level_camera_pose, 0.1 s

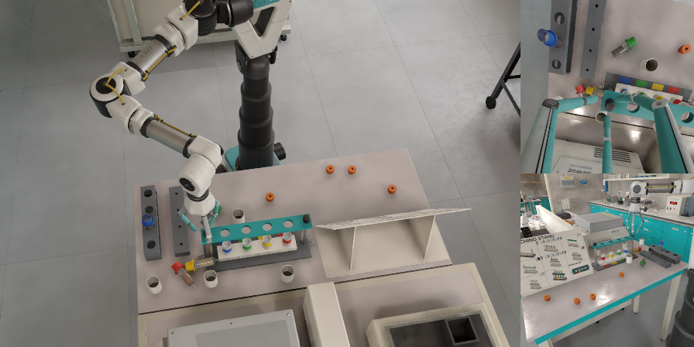R -158 1433 755, 0 100 -2, 99 -1 -16, 42, tips 0 -27 199, 24 13 200, -24 14 199. Base. Camera 1624, 1 83 56, 100 -1 0
R461858439500600498599499484042t500500500i500500500m500500500 B500500500

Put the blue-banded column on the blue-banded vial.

R448858444500600499598500482043t500499500i501500500m499501500
